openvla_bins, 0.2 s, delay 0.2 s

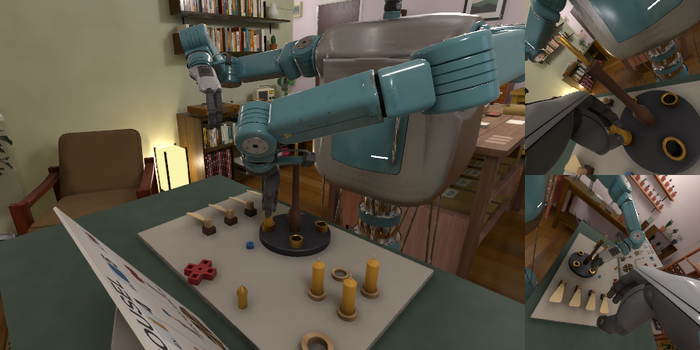R -123 -135 784, 2 93 36, 30 33 -89, 35, tips 15 22 124, 21 72 125, 4 72 125. L 14 71 663, 1 93 36, -5 36 -93, 9, tips 14 -34 124, 24 -56 125, 6 -60 124. Base. Camera 382, -2 -93 -36

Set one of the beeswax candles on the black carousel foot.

128 128 128 128 128 128 94 128 128 128 128 128 128 128 128 128 127 124 127 128 128 128 30 127 135 130 129 124 129 128 125 129 128 128 128
